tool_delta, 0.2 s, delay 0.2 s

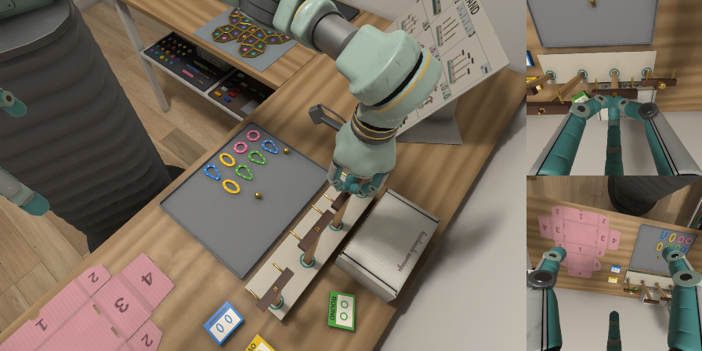R -292 253 168, 0 100 0, 87 0 50, 142, tips 0 -82 147, 71 41 147, -71 41 147. L 137 482 270, 1 100 -1, 22 1 98, 0, tips 0 6 147, 7 -4 147, -6 -4 147. Base. Camera 690, -3 86 52, 100 3 0

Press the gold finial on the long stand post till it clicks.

R499500500 L504503520499501501500t500492496i491506495m510506494 B500500500
